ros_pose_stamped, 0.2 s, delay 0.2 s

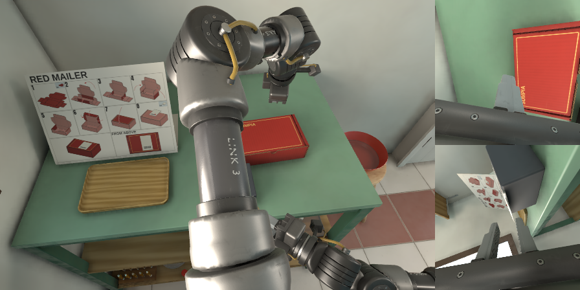R 348 289 90, 42 90 -12, -16 -6 -99, 28. L 703 282 175, 37 3 -93, -93 -6 -37, 0. Base. Camera 82 291 706, 60 18 -78, 24 -97 -4
right_pose: {position: {x: 0.3476, y: 0.2894, z: 0.0896}, orientation: {x: -0.719, y: 0.207, z: -0.104, w: 0.655}}
right_gripper: {position: 0.0282}
left_pose: {position: {x: 0.7031, y: 0.2822, z: 0.1754}, orientation: {x: -0.717, y: 0.671, z: -0.130, w: 0.140}}
left_gripper: {position: 0.0000}
base: {forward: 0.0000, left: 0.0000, turn_left: 0.000}

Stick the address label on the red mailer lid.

right_pose: {position: {x: 0.3639, y: 0.3196, z: 0.0798}, orientation: {x: -0.719, y: 0.207, z: -0.105, w: 0.655}}
left_pose: {position: {x: 0.7026, y: 0.2822, z: 0.1754}, orientation: {x: -0.717, y: 0.671, z: -0.130, w: 0.139}}
left_gripper: {position: 0.0035}
